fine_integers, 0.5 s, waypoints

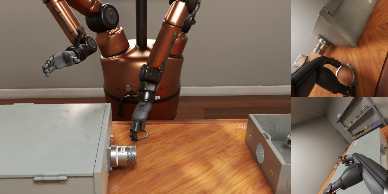R 497 -259 292, 95 32 5, 32 -94 -11, 81, tips 13 -10 103, 18 89 104, 3 90 105, -11 90 102. L 457 -23 12, 1 -1 -100, -94 33 -1, 74, tips 13 4 105, 20 -82 105, 5 -83 105, -8 -34 55. Camera 1448 -24 634, -90 3 -44, 3 100 0
49727,-25906,29155,-19626,-2142,-20273,8060,1253,-1033,10330,1775,8897,10428,330,8961,10529,-1055,8988,10218,45726,-2319,1159,-18209,25584,-177,7365,1258,366,10456,1971,-8243,10546,520,-8275,10515,-847,-3401,5543

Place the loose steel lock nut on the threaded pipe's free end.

49704,-25906,29158,-19626,-2146,-20276,8060,1251,-1032,10330,1776,8897,10428,329,8961,10529,-1056,8988,10219,45835,-2336,1192,-18216,25588,-162,4922,1256,-826,10454,1968,-6955,10563,516,-6976,10511,-766,-3403,5552
